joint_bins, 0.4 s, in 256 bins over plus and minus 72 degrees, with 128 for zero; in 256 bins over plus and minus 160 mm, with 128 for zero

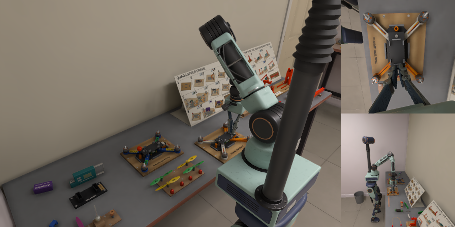R joints 0 48 -47 120 60 39 -13, 348 -259 64, 0 0 -100, 97 24 0, 7. Torso joints 430. Base. Camera -277 664 833, 66 -54 -53, -64 -77 -1

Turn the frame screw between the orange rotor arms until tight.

124 131 122 129 133 132 153 0 127 128 128 128
